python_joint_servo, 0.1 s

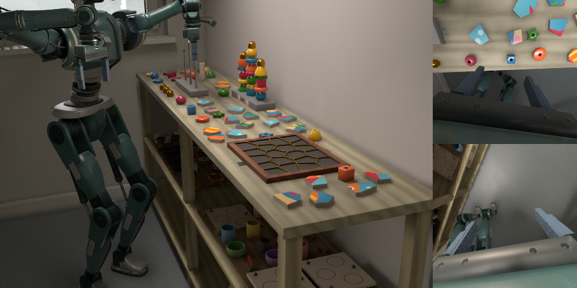R joints -9 109 21 113 -68 93 -152, 357 -394 260, 0 0 -100, 0 -100 0, 110. L joints 122 53 -107 116 -69 90 -90, 392 213 245, 1 -1 -100, 49 -87 1, 77. Torso joints 430. Base. Camera 1438 -1640 597, -43 84 -33, 89 45 -3
right.servo_j([-0.151, 1.905, 0.359, 1.970, -1.188, 1.616, -2.647])
right.gripper.move(0.110)
left.servo_j([2.126, 0.923, -1.861, 2.021, -1.211, 1.568, -1.576])
left.gripper.move(0.077)
torso.move(0.430)
base.move(0.000, 0.000, 0.000)

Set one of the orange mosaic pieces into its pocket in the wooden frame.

right.servo_j([-0.151, 1.907, 0.359, 1.970, -1.188, 1.617, -2.647])
left.servo_j([2.159, 1.114, -1.890, 2.029, -1.249, 1.653, -1.582])
